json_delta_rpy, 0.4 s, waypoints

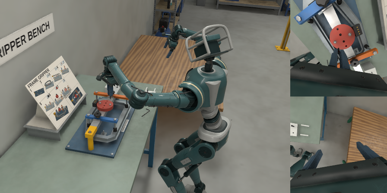R 477 -340 255, 40 -4 -92, 61 -73 30, 110. L 475 381 218, 0 1 -100, 93 -36 -1, 9. Base. Camera -434 1545 1086, 43 -74 -51, -85 -52 5

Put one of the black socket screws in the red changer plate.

{"right": {"position": {"x": 0.0, "y": -0.1, "z": -0.1}}, "left": {"position": {"x": 4.1, "y": 60.1, "z": -3.9}, "rotation": {"roll": 0.5, "pitch": 0.0, "yaw": 11.6}, "grip": 0.00}}
